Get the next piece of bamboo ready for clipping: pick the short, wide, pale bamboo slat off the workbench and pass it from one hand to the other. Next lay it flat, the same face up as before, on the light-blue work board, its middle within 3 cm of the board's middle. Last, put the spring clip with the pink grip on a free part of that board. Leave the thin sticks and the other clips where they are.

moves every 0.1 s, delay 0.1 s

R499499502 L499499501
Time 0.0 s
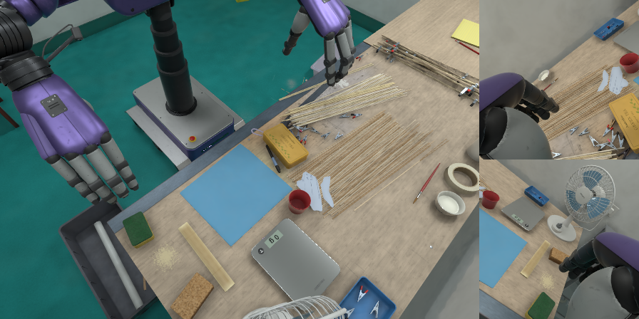C557 R413655348499600500567501426168t526481716i537682718m507683719r478684713l451681680e283636403 L557652443500600500433500574168t526519716i537318718m507317719r478316713l451319680e589615572

L499499501i499500500m500503500
Li497500500m500534497r500518502l500504502
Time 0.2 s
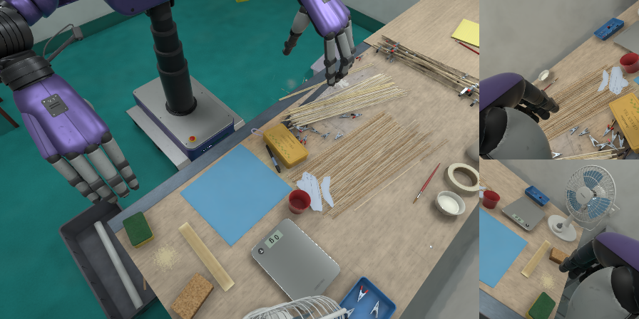C557 R413655349499600500567501426168t526481716i537682718m507683719r478684713l451681680e283635403 L557652443500600500433500574168t526519716i537318718m507317719r478316713l451319680e589615572

Li493500500m501575473r501572489l503539511
Li492500499m503595433r503603448l510593493
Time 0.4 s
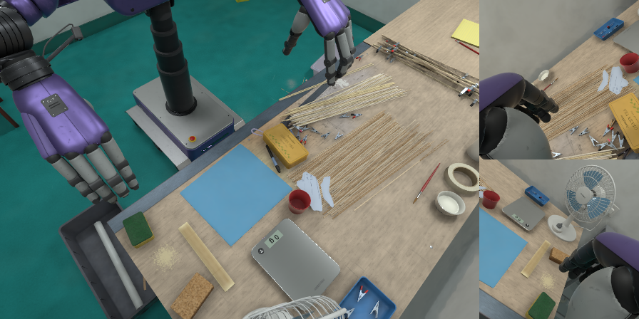C557 R413655349499600500567501426168t526481716i537682718m507683719r478684713l451681680e283635403 L557652443500600500433500574156t526519716i533318718m507356714r478343714l452330685e589615572

Li493500499m503568425r504588407l513606444
Lm503530447r503540419l507566419
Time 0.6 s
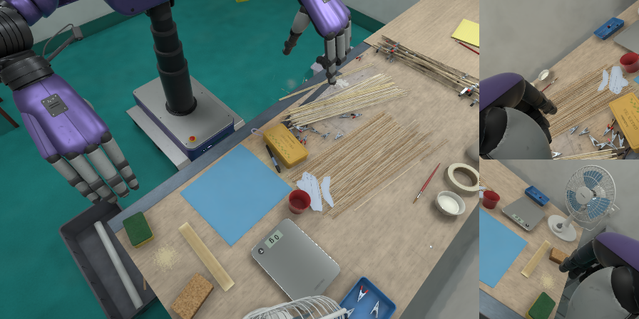C557 R413655348499600500567501426168t526481716i537682718m507683719r478684713l451681680e283635403 L557652443500600501433500574123t526519716i528322719m509417658r481423661l460413672e589615572

Lr502507457l502518438
Lm501502489l500499473
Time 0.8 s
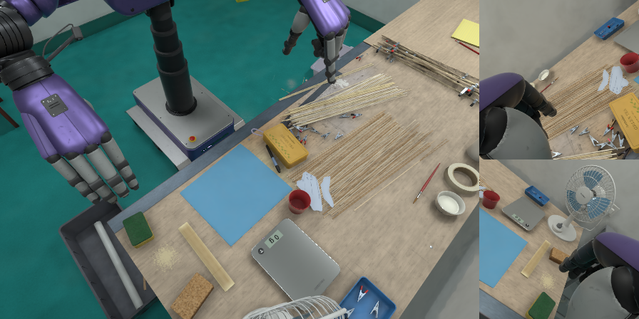C557 R413655349499600500567501426168t526481716i537682718m507683719r478684713l451681680e283635403 L557652443500600500433500574119t526519716i527323719m511424638r482430619l461432614e589615572

Lm500500492r501500496l501500492
Ll501500497
